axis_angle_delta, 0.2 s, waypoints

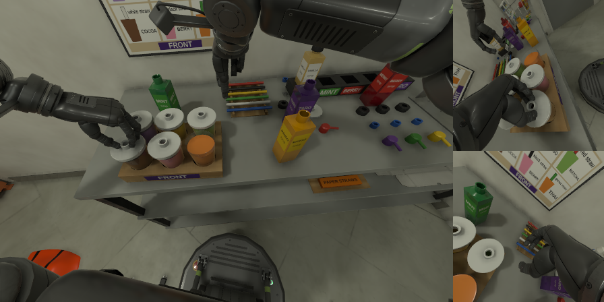R 521 93 191, 0 0 -100, 96 27 0, 37, tips 15 20 124, 24 73 126, 6 73 125, -10 40 66, -22 39 60. L 349 313 133, 0 0 -100, -50 87 0, 20, tips 14 -22 124, 23 -55 125, 6 -58 125, -10 -43 56, -22 -42 51. Base. Head 10 45. Camera 167 17 428, 54 12 -83, 17 -98 -3

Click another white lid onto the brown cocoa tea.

right position: 3.2 -4.3 0.8; rotation: -0.01 0.01 1.00 4.5; gripper: 3.8; thumb: 0.0 0.0 0.0; index: 0.0 0.0 0.0; middle: 0.0 0.1 0.0; ring: 0.0 0.0 0.0; little: 0.0 0.0 0.0
left position: 0.1 0.1 0.5; rotation: 0.09 0.98 -0.19 0.1; gripper: 2.9; thumb: 0.0 0.5 0.0; index: 0.0 -0.8 0.0; middle: 0.0 -0.8 0.0; ring: 0.0 0.1 0.1; little: 0.0 0.1 0.1
base: 0.0 0.0 0.0
head: -0.1 0.0
